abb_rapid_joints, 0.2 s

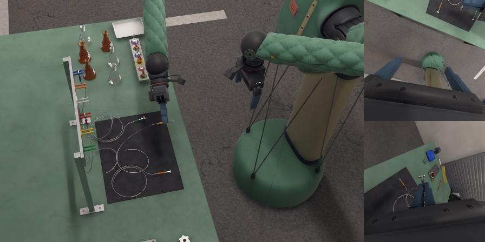R joints 94 24 -109 99 -71 16 -100, 779 198 235, 13 83 -54, 28 49 83, 4. L joints -14 127 25 129 122 -74 47, 548 336 461, 0 0 -100, 0 -100 0, 110. Torso joints 782. Camera 1118 1197 1631, -23 -56 -80, -94 34 3
T_ROB_R: MoveAbsJ [94.0,23.7,-108.6,99.1,-70.7,15.8,-100.0], vmax, fine, tool0;
T_ROB_R: g_MoveTo 4.4;
T_ROB_L: MoveAbsJ [-14.0,126.5,25.2,129.5,122.3,-73.5,47.5], vmax, fine, tool0;
T_ROB_L: g_MoveTo 110.0;
Set_torso [782.4];

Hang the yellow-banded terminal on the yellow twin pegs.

T_ROB_R: MoveAbsJ [92.8,24.4,-107.1,99.5,-70.1,8.3,-96.6], vmax, fine, tool0;
T_ROB_R: g_MoveTo 0.5;
